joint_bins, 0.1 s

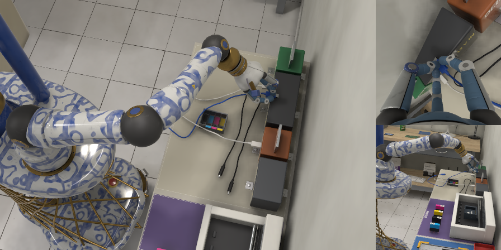R joints -7 68 71 86 -112 68 -90, 591 421 104, 68 14 -72, -70 -17 -69, 5, tips 0 -4 142, 14 2 145, -13 2 145. Torso joints 507. Base. Camera 679 -269 1303, -21 37 -90, 91 41 -4

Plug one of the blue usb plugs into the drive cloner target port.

127 129 127 127 128 128 128 0 128 128 128 128 128 128 128 128 128 128 128 128 128
